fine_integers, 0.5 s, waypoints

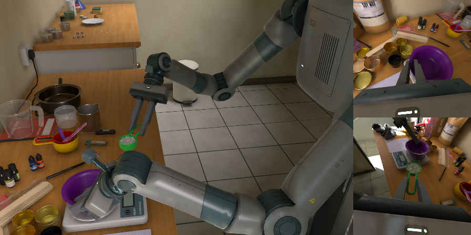R 648 -121 876, 38 64 -67, 86 -50 0, 31. L 814 154 837, 59 -40 -70, -39 -90 19, 15. Camera 643 779 1450, -12 -85 -51, -99 14 0
64819,-12051,87565,-22125,-12730,-9867,3056,81396,15441,83675,25939,-4248,10022,1531

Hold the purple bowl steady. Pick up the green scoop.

68708,-4535,90302,-23430,-11041,-10521,11,81405,15487,83633,25937,-4266,10056,1193
